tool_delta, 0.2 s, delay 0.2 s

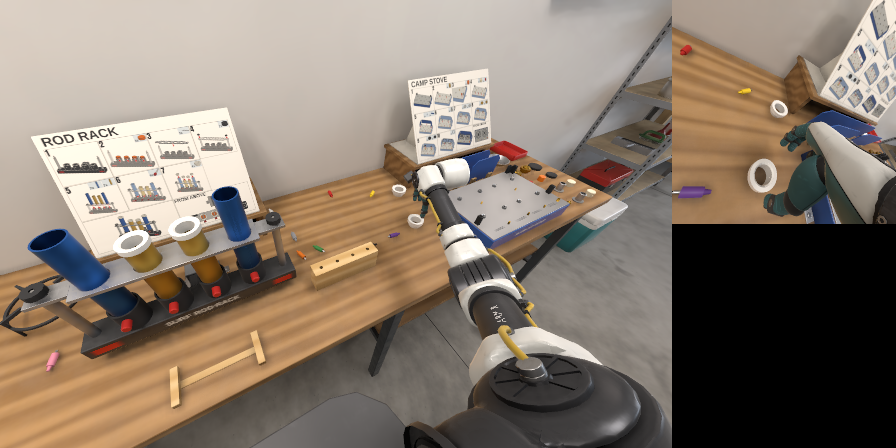R 297 559 670, 0 100 0, 5 0 100, 72, tips 15 3 124, 24 90 126, 6 91 125, -10 41 66, -21 39 59. Base. Head -28 42. Camera 649, 1 70 72, 100 -1 0

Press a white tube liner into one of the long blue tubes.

R500499519500500500501t500500500i500501500m500500500r500500499l500500500 B500500500
